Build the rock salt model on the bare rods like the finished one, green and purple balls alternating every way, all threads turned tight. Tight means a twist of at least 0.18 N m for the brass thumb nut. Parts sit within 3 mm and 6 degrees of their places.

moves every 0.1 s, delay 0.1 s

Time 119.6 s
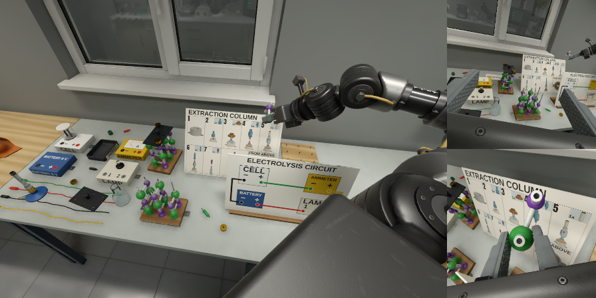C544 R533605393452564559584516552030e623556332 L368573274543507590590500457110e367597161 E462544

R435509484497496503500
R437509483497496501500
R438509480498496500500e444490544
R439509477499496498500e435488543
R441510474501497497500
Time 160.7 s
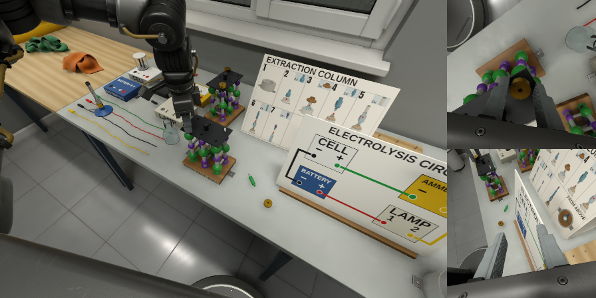C551 R599559304444564552568500573041e659542214 L474605358500600500468500595033e420516335 E513550

L500500500500442500500e501500500
L500500500500454500467e502493497
L500500499500476500500
hold
hold
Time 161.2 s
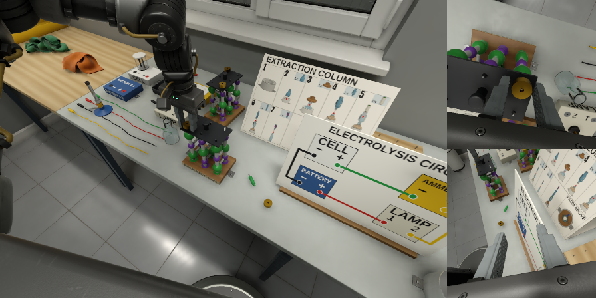C551 R599559304444564552568500573041e659542214 L474605358500600500413500550026e420516335 E513550

hold
hold
L500500500500512500500
L500500500500533500500
L500500500500550500500e503492497
L500500500500557500500
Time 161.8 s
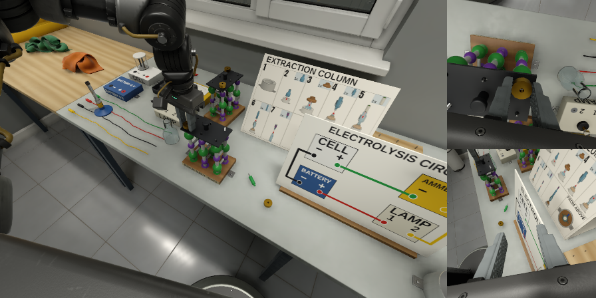C551 R599559304444564552568500573041e659542214 L474605358500600500425500566025e420515335 E513550

L499500500500558500500
L499500501500558500500e504491497
L499500501500557500500
L499500501500557500500
L499499502500557500500
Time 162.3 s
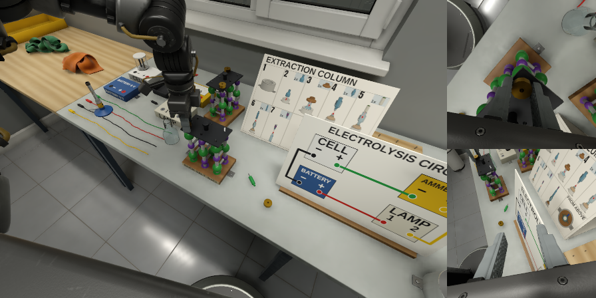C551 R599559304444564552568500573041e659542214 L474606358500600500525500597025e422511334 E513550

L499499502500558500500e501499499
L499499502500558500500
L499499502500557500500
L500499503500557500500e501501501
L500499503501558500500
